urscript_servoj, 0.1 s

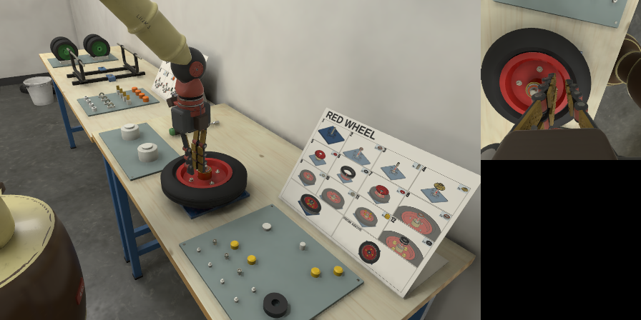R joints -24 10 24 104 0 41 77, 497 207 121, 0 0 -100, -81 -59 0, 16. Torso joints 235. Base. Camera 461 -579 612, 18 84 -52, 98 -19 3
servoj([-0.4146, 0.1771, 0.4141, 1.8198, -0.0003, 0.7232, 1.3519])
rq_move(224)
set_torso([0.235])
set_base([0.000, 0.000, 0.0000])

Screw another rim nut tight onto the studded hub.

servoj([-0.3174, 0.1681, 0.4215, 1.8312, -0.0003, 0.7141, 1.2024])
set_base([0.000, 0.000, 0.0004])
